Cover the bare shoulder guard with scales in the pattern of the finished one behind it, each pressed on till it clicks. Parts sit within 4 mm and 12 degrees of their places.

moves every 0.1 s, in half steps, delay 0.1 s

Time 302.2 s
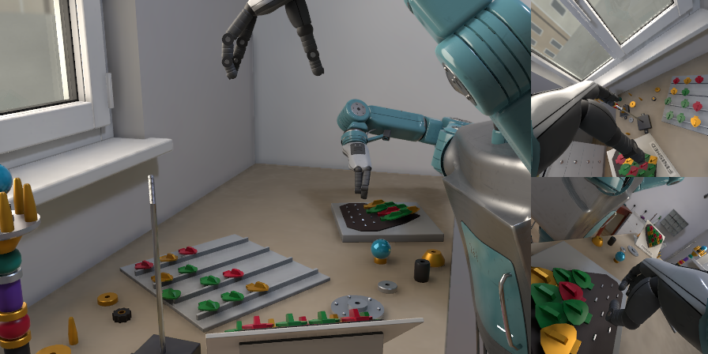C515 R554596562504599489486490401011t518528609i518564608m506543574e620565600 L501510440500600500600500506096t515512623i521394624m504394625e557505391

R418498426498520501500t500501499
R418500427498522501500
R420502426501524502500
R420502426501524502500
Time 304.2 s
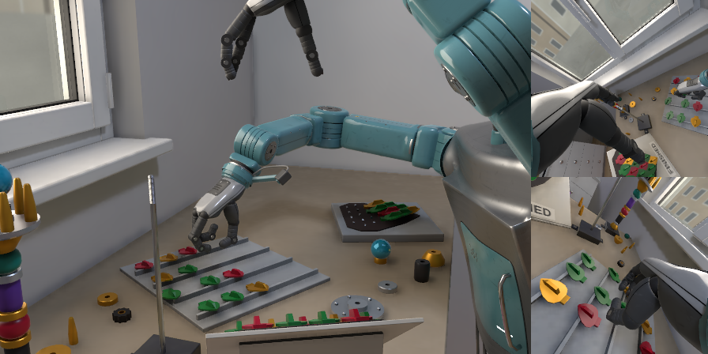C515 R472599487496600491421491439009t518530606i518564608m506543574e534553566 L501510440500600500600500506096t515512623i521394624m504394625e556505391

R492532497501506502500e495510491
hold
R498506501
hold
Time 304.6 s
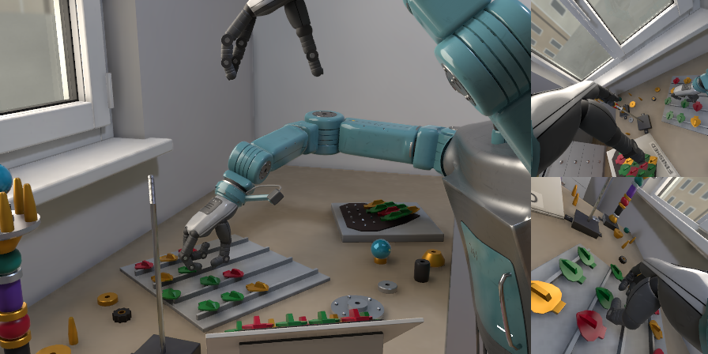C515 R469606485495600492419491443009t518530606i518564608m506543574e532555563 L501511440500600500600500506096t515512623i521394624m504394625e556505391

hold
R506508493500502500500t500502500i500497500
R513516484499506498500t500505500i500495500
R514518482499506498500
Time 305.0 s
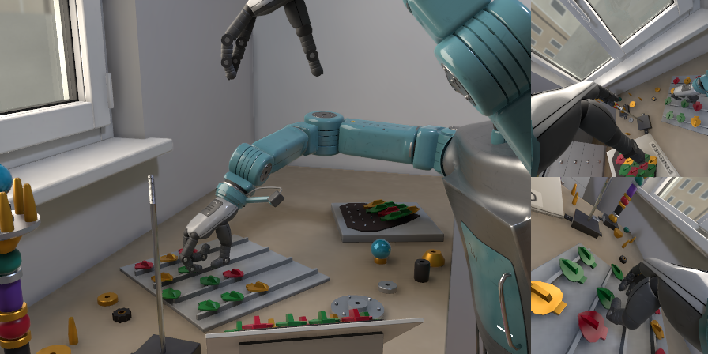C515 R469606484495600492418491443009t518530606i518564608m506543574e531556563 L501510440500600500600500506096t515512623i521394624m504394625e556505391

R511516485499506498500i500495500
R507510491t500502500i501495500
R504506494i501495500
Rt500502500i501495500
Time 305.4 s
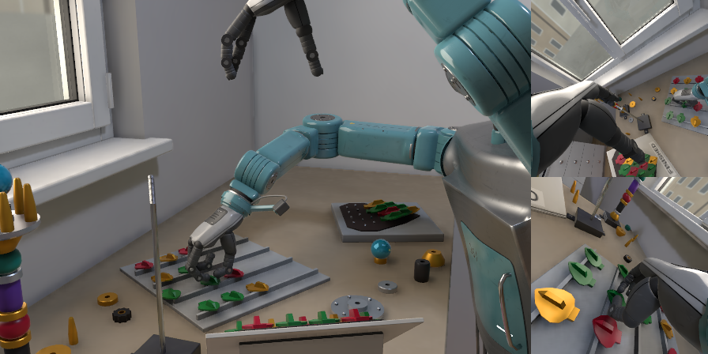C515 R472609481496600492416492446000t518535606i519557608m506543574e531557561 L501510440500600500600500506096t515512623i521394624m504394625e556505391

Rt500502500i500495500
Rt500503500
Rt500499499i500499499
Rt501501498i501497497m500500499
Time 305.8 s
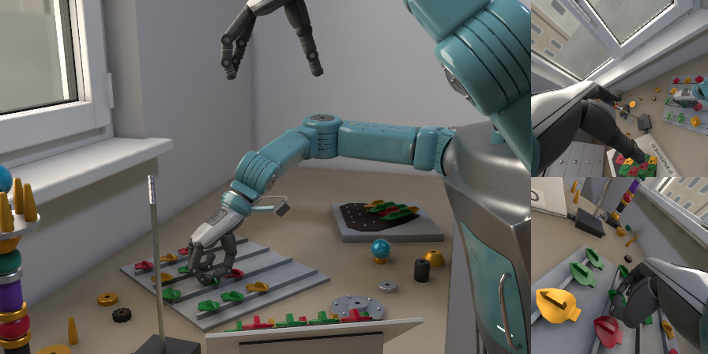C515 R472610481496600492416492446000t517537607i519553609m506543574e531557561 L501510440500600500600500506096t515512623i521394624m504394625e556505391

R500496500t501503497i501495496m500500497
R500488500t501505497
R503470503500498500500i501495498m500500497
R507452506502496499500m500500497
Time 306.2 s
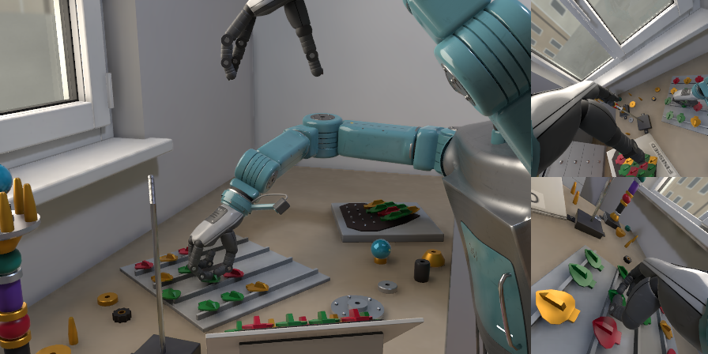C515 R472608481496600492416492446000t518536606i519553607m506543571e531557561 L501510440500600500600500506096t515512623i521394624m504394625e556505391

R520442518502492499500m500500497
R542444535500488500500t500506498m500500497
R564456555499484498500e546478568
R577472567499482498500m500500497
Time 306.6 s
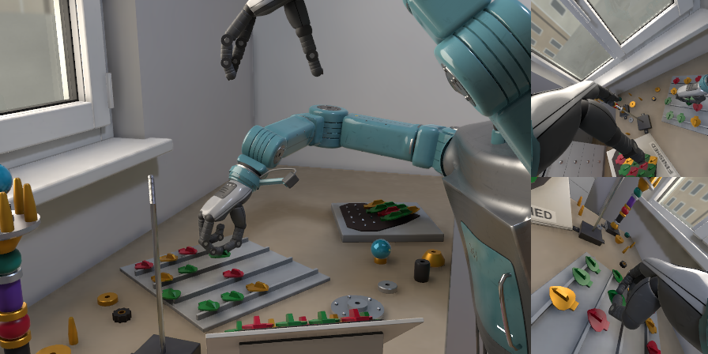C515 R476598484496600492419492442000t518536606i520552608m506543568e534552566 L501510440500600500600500506096t515512623i521394624m504394625e556505391

R585488570500478496500
R588496573500476496500i501494497m500500497
R588500573500476496500
R588502573501476497500
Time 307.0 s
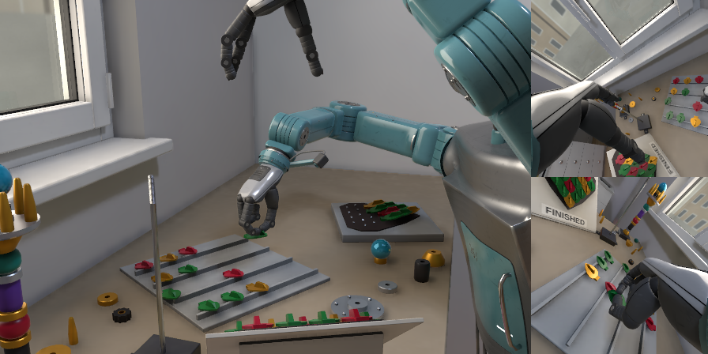C515 R496594501499600491430493429000t518536606i520552608m506544564e547552583 L501510440500600500600500506096t515512623i521394624m504394625e556505391

R586502574500474496500m500501499
R586502574500472496500
R586502574500472496500
R588500573500472496500
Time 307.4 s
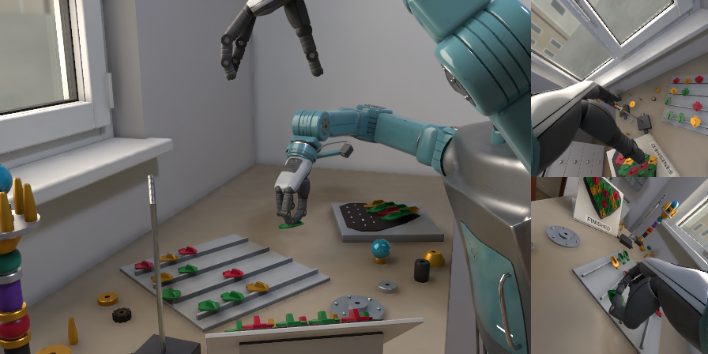C515 R514594516502600492444494417000t518536606i520552608m506544563e566556596 L501510440500600500600500506096t515512623i521394624m504394625e556505391

R588500573500472496500
R588500573500474496500
R586502574500474496500
R586502574500474496500e600522509
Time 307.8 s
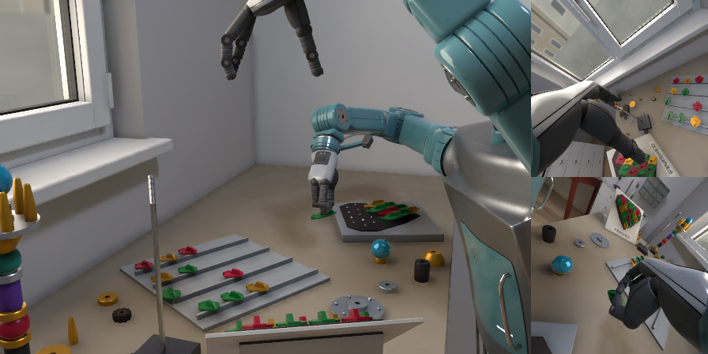C515 R532594531505600492460495408000t518536606i520552608m506544563e588559603 L501510440500600500600500506096t515512623i521394624m504394625e556505391

R586500574500474496500
R588500573499476496500
R588500573500478496500
R586502574500480496500e589524481
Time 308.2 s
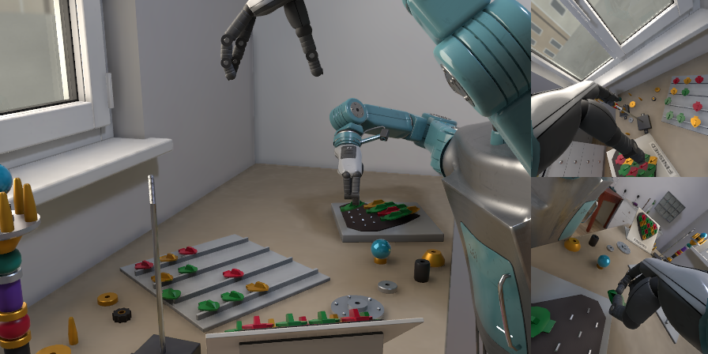C515 R550594546508599493477495403000t518536606i520552608m506544563e609564602 L501510440500600500600500506096t515512623i521394624m504394625e556505391

R581506572501482497500e576524475
R573510562501484497500e565522475
R554518546501488497500
R530528527
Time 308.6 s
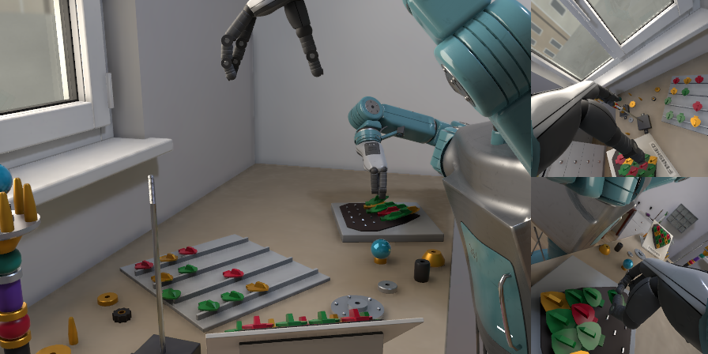C515 R566595560509599494488495401000t518536606i520552608m506544563e626569597 L501511440500600500600500506096t515512623i521394624m504394625e556505391

R511526513501498497500
R501514504
hold
hold
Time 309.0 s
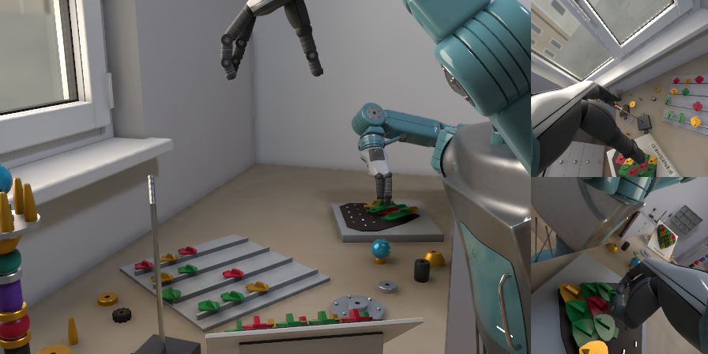C515 R569600562510599494490495401000t517536606i520552608m506544563e631569596 L501510440500600500600500506096t515512623i521394624m504394625e556505391

hold
R500508500498500505500
R498518501495500510500
R500520500
R500516500
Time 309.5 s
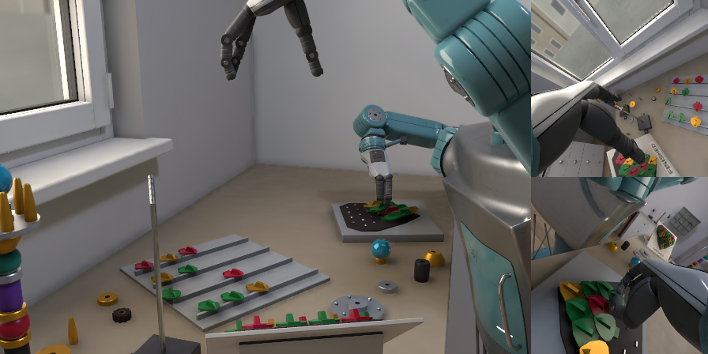C515 R569601562507599493490494401000t518536606i520552608m506544563e632570595 L501510440500600500600500506096t515512623i521394624m504394625e556505391

R500512500
R500510500
R501508502t502506497m500501500
R501508502
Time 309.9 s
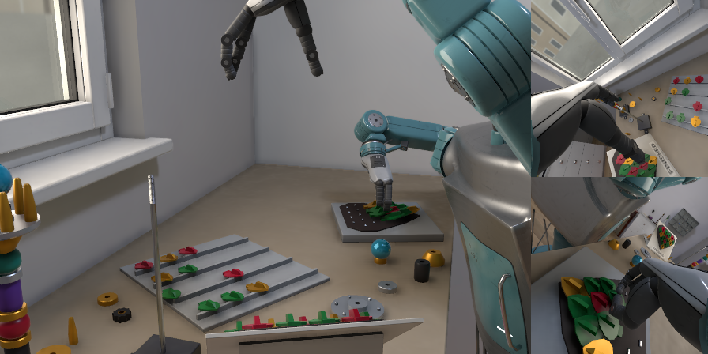C515 R569604562506600493490493401000t517536606i520552608m506544563e633571594 L501510440500600500600500506096t515512623i521394624m504394625e556505391

hold
hold
hold
R500502500t501503498i500497498
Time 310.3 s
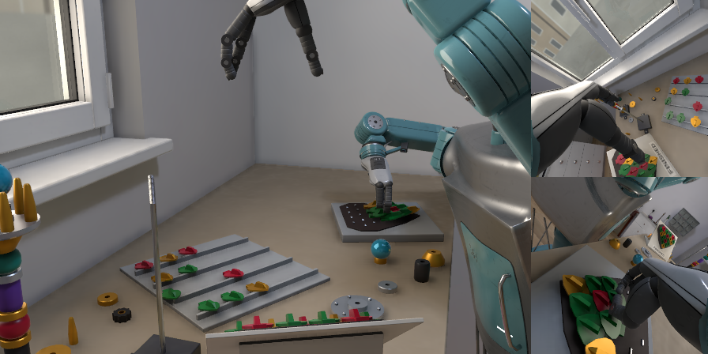C515 R569605562506600493490493401000t518536606i520552608m506545563e633571594 L501510440500600500600500506096t515512623i521394624m504394625e556505391

Rt500499500i500499500
Ri500501500
R500502500t500498500i500502500
R500500500498500501500t500497500i500503500
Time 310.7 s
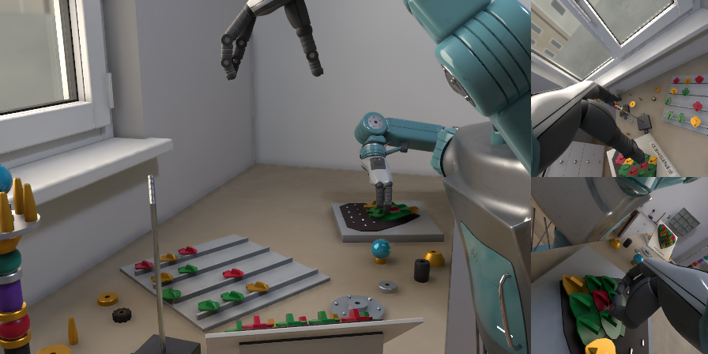C515 R569605562506600493490493401000t518536606i520553609m506545563e633571594 L501510440500600500600500506096t515512623i521394624m504394625e556505391

R498498501t500496501i500503500
R490496502t500492502i499509500m500499504
R478496500497498503500t500491502i499507499m500498507
R467500491t499491501i498505499m500498507
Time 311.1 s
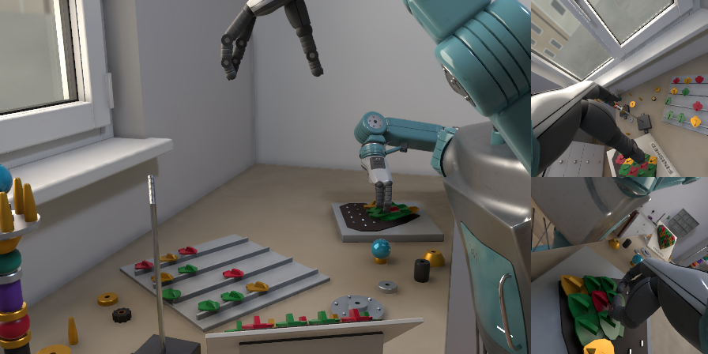C515 R568605562506600492491493401003t518533606i520557609m506545564e633571594 L501510440500600500600500506096t515512623i521394624m504394625e556505391

R464502484496498501500m500500506e462500517
R474504482496500501500t499498499m500500505
R488508485496500501500t500504499m500500502
R496514491496500501500t500507498m500500502
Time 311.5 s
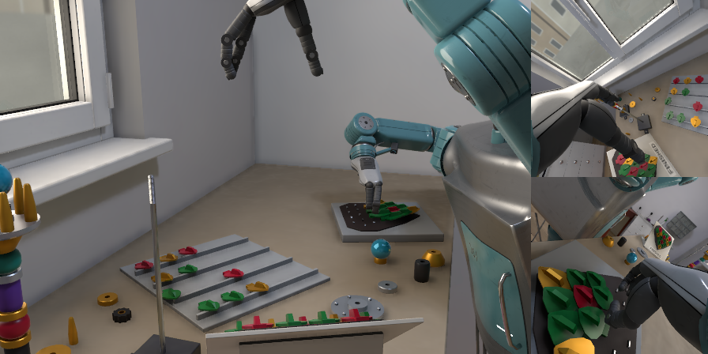C515 R561605559504599490492490401013t517525607i518563608m506543572e626570597 L501510440500600500600500506096t515512623i521394624m504394625e557505391

R499520496
R500524500t500503500
R501524502t500501501
R500526500
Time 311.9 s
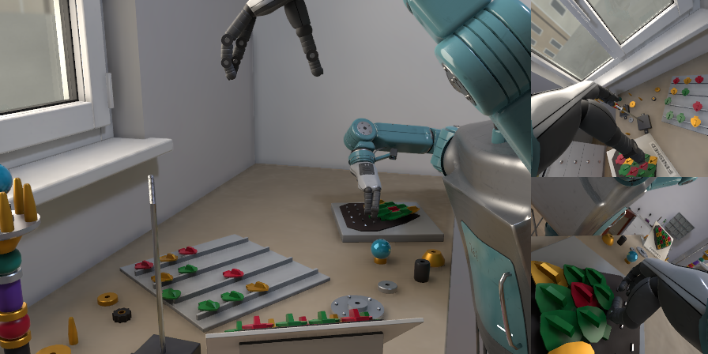C515 R561608558504599488492489401007t517531604i518563608m506543574e627570597 L501510440500600500600500506096t515512623i521394624m504394625e556505391

R500530500
Rt500498506
Rt500497507
Rt500496508
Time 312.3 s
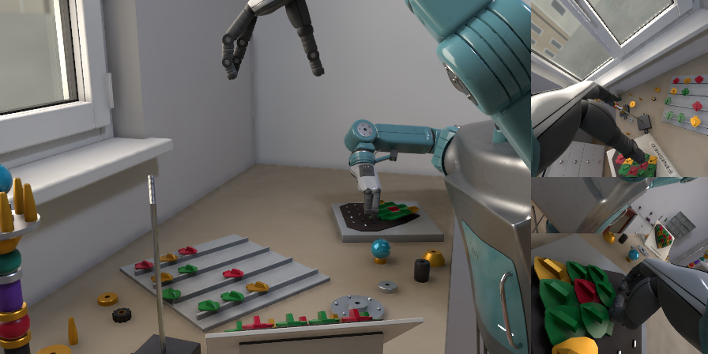C515 R561609559503599490492490401004t518534601i518563608m506543574e627570597 L502510440500600500600500506096t515512623i521394624m504394625e556505391

Rt500495508
Rt499494509
R500512496t499491510i500501500
R500486496t499490510
R494458490497502499500t499490509e491504504
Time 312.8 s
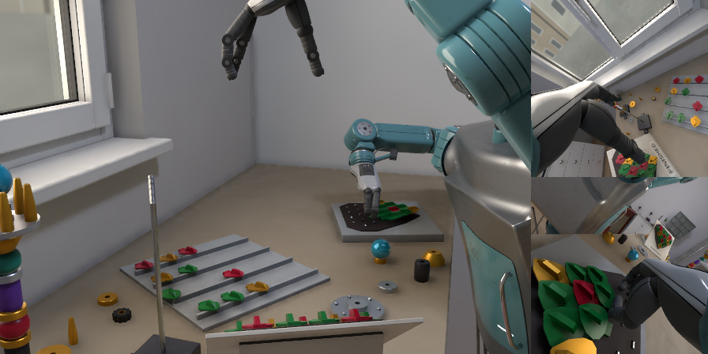C515 R561608559504599489492490401005t518533605i518563608m506543574e627570597 L501511440500600500600500506096t515512623i521394624m504394625e556505391

R485434478498506501500t499491505e473500508
R467432459498512501500t500501498
R445454435500516500500t500505495
R430478420500520500500
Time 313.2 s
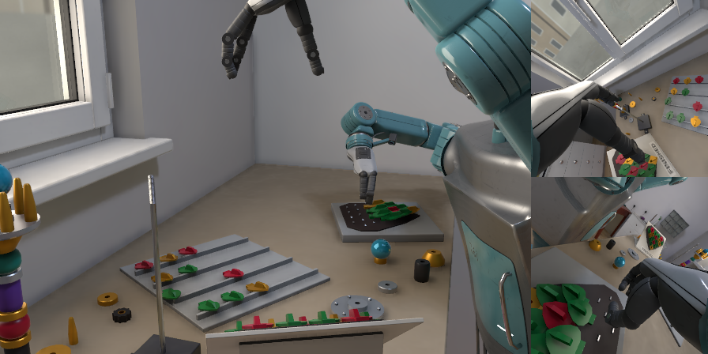C515 R556596552503599489486489402013t517525610i518564608m506543574e622569599 L501510440500600500600500506096t515512623i521394624m504394625e557505391

R426492413500524500500t500503497
R428496412498526501500
R426498413498528501500
R425500411499530503500
